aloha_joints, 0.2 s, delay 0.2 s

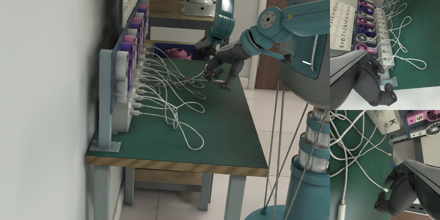R joints 61 72 -98 131 35 -110 115, 264 -430 66, -42 -27 -87, 54 -84 0, 11, tips 17 28 107, 18 65 108, 6 43 74. L joints 112 59 -121 122 60 -29 -8, 498 191 201, 48 12 -87, -22 97 1, 18, tips 17 -24 106, 17 -70 108, 7 -44 75. Torso joints 295. Base. Camera 940 1234 605, -27 -88 -39, -96 27 6
[1.961, 1.038, -2.112, 2.126, 1.049, -0.502, -0.138, 0.18, 0.017, -0.024, 0.106, 0.017, -0.070, 0.108, 0.007, -0.044, 0.075, 1.060, 1.260, -1.703, 2.280, 0.602, -1.922, 2.009, 0.12, 0.017, 0.028, 0.107, 0.018, 0.065, 0.108, 0.006, 0.043, 0.074, 0.295, 0.000, 0.000, 0.000]

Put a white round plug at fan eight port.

[1.961, 1.038, -2.112, 2.125, 1.049, -0.501, -0.139, 0.18, 0.017, -0.024, 0.106, 0.017, -0.070, 0.108, 0.007, -0.044, 0.075, 1.007, 1.157, -1.600, 2.179, 0.852, -2.010, 2.287, 0.12, 0.017, 0.028, 0.107, 0.018, 0.065, 0.108, 0.006, 0.044, 0.074, 0.295, 0.000, 0.000, 0.000]
